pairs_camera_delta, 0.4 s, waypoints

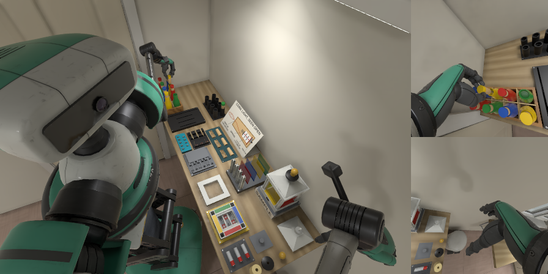R 323 237 465, -1 62 78, 100 3 -1, 96, tips 15 -12 123, 21 106 124, 4 106 125, -13 107 122, -28 104 102. L -213 -356 1183, -4 64 77, -60 60 -53, 14, tips 15 -32 124, 24 -60 125, 5 -61 125, -10 -43 56, -22 -42 51. Base. Camera 894, 1 -62 -78

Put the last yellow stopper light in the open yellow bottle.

R: position x=+0 y=+0 z=+0 | L: position x=-1 y=+21 z=+26 rotation rx=+0.0 ry=-0.3 rz=-0.4 grip=-14 thumb thumb_x=-1 thumb_y=-8 thumb_z=-2 index index_x=-1 index_y=+3 index_z=-1 middle middle_x=+0 middle_y=+5 middle_z=-2 ring ring_x=+0 ring_y=+0 ring_z=+0 little little_x=+1 little_y=+1 little_z=+1 | base forward=+0 left=+0 turn_left=+0.0
